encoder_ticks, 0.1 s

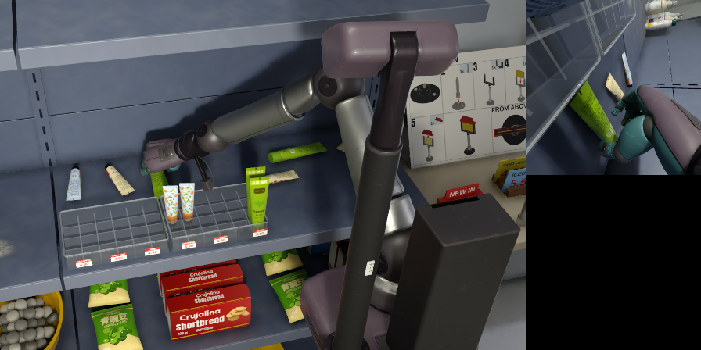R joints -13 47 28 87 27 1 -108, 608 387 882, 64 1 -77, -2 100 0, 29, tips 15 16 124, 15 77 125, 6 43 74, -10 40 66, -21 39 60. Torso joints 609. Base. Camera -769 577 1967, 74 -25 -62, -29 -96 4
1899,2580,2371,3040,2360,2055,819,29,15,16,124,15,77,125,6,43,74,-10,40,66,-21,39,60,609,0,0,2048

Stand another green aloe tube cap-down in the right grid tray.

1911,2605,2391,3041,2347,2035,810,24,15,18,124,15,72,125,6,43,74,-10,40,66,-21,39,60,609,0,0,2048
